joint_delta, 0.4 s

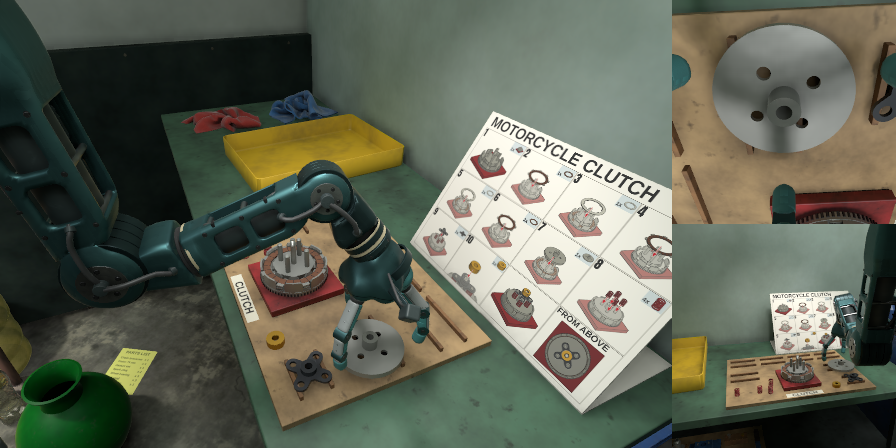R joints 47 2 110 -14 -74 -160, 311 -289 65, 0 0 -100, -37 93 0, 127, tips 0 -70 152, 63 36 152, -62 36 153. Torso joints 798. Base. Camera -96 -453 546, 73 40 -56, 49 -87 1

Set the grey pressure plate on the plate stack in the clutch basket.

R500494471497534509477t500507502i482490501m517491501 B500500500
